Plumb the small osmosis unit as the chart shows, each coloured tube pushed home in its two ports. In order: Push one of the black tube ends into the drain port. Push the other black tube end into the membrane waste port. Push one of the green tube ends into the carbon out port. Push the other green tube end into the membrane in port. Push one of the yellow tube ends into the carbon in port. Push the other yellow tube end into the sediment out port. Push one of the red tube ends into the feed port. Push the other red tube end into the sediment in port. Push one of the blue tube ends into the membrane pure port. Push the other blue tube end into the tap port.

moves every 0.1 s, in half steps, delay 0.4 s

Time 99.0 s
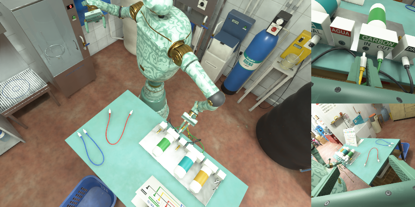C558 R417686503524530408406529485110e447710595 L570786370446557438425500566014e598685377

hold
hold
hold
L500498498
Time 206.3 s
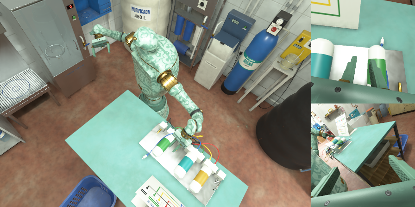C558 R417740503524530408406529485110e447768591 L545762328453579462435498576028e598768397

L422550500518488479500
L434552501516488482500
L453548501512492489500
L471540499507494494500
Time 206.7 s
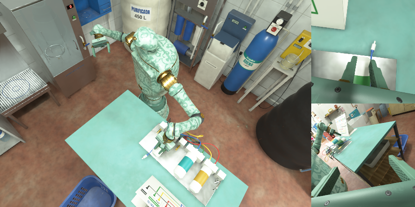C558 R417740503524530408406529485110e447768591 L524769327467590471431498573028e594756382

L487528499
L496518499500500500500
L498510499
hold
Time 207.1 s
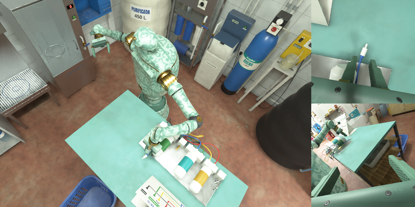C558 R417740503524530408406529485110e447768591 L512779327480596478426500567028e586743370

hold
hold
L501516496
L500530492
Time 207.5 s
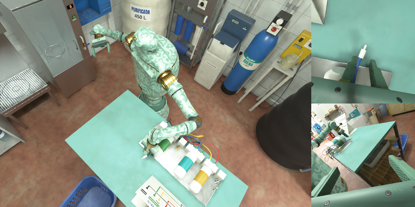C558 R417740503524530408406529485110e447768591 L510783327482596479425500566028e585742368

L498532490
L494528491
L494522493
L497518495
L498514499500500502500
